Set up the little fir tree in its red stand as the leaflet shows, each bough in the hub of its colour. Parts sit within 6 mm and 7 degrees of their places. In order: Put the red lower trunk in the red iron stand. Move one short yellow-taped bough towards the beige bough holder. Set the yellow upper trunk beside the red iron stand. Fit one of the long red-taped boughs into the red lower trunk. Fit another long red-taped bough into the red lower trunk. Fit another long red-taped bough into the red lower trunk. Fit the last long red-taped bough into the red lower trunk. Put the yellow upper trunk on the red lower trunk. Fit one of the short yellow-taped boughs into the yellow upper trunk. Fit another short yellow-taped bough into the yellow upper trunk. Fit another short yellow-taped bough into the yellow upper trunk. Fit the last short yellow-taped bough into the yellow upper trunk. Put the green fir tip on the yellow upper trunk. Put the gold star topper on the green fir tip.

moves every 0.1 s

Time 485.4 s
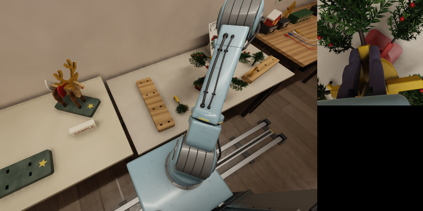C556 R594635439501585553600500498013e555550354

R500506500
hold
hold
hold
R500501500500500499531
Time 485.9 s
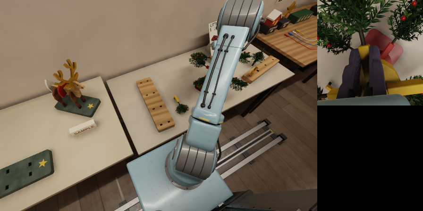C556 R594637439501585553600500498013e555551355

hold
hold
hold
hold
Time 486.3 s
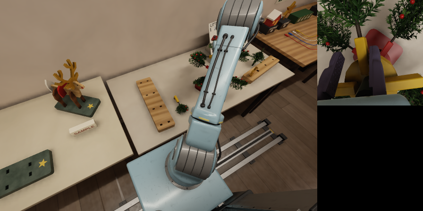C556 R594637439502585553600499498044e555551355

hold
R501499500
R502497499
R503491497
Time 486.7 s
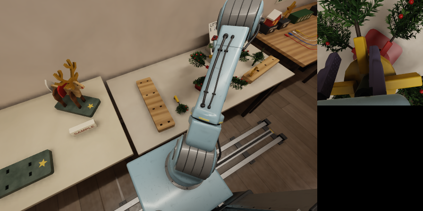C556 R595637439502585553600499498044e555551355

R504479492
R505466489
R503456490
R501454495
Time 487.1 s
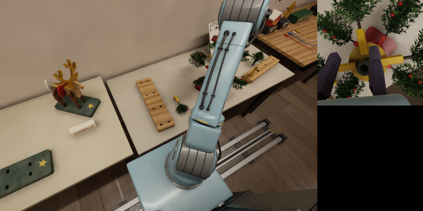C556 R596621435502585553600499498044e553544349

R500461498
R501474500
R501488501
hold
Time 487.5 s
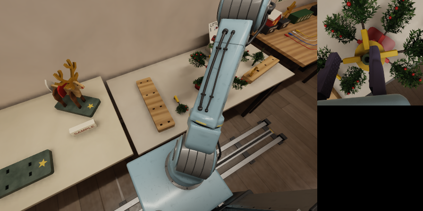C556 R597611435502585553600499498044e550540346

hold
hold
R499500500
Re503498497
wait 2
